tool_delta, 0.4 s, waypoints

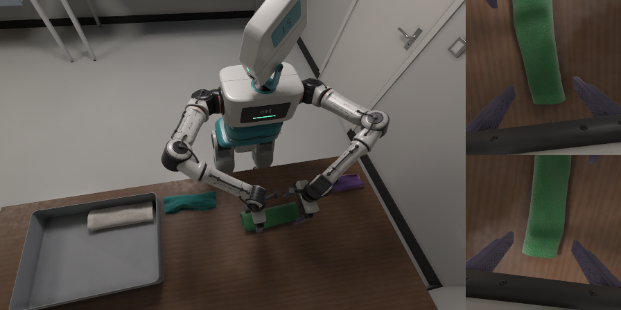R 163 996 287, 14 99 3, 20 0 -98, 116. L 328 997 321, -14 99 -3, -20 0 98, 116. Base. Camera 1888, 5 86 51, 100 -6 0

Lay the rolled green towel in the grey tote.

R496500533500500500500 L495500533500500500500 B500500500
